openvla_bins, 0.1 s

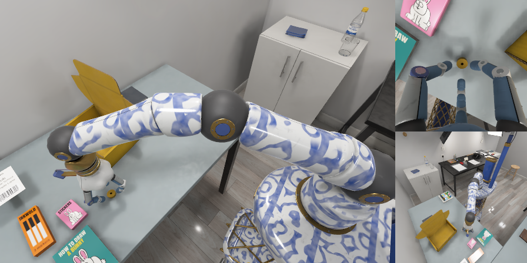R -274 181 623, -1 62 78, 46 -69 56, 41, tips 0 -29 147, 25 14 146, -24 15 147. Base. Camera 651, 2 -62 -78

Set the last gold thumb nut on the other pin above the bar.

127 131 133 128 129 129 73 128 128 128 128 128 128 128 128 128 128 128 128
